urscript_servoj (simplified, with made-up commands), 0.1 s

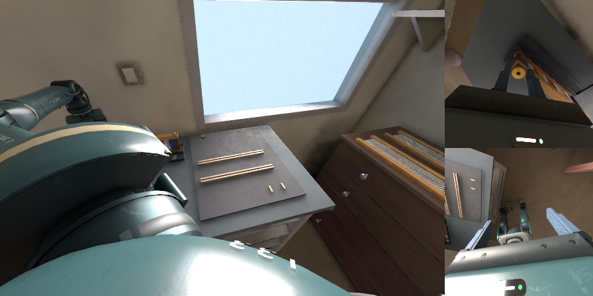R joints 150 30 -117 91 -41 98 -128, 390 -145 473, 0 0 -100, 0 -100 0, 110. L joints 91 119 -97 58 -87 85 -156, 45 781 149, -1 0 -100, 100 -9 -1, 34. Torso joints 452. Base. Head 47 42. Camera 86 61 547, 51 54 -67, 73 -68 0
right: servoj([2.6096, 0.5262, -2.0394, 1.5847, -0.7140, 1.7177, -2.2354])
right: rq_move(0)
left: servoj([1.5814, 2.0723, -1.6853, 1.0111, -1.5234, 1.4850, -2.7220])
left: rq_move(176)
set_torso([0.452])
set_base([0.000, 0.000, 0.0000])
set_head([0.8211, 0.7339])

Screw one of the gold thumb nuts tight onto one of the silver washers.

right: servoj([2.6085, 0.5279, -2.0406, 1.5901, -0.7155, 1.7134, -2.2338])
left: servoj([1.5744, 2.0710, -1.6917, 1.0143, -1.5201, 1.4766, -2.3375])
set_torso([0.454])
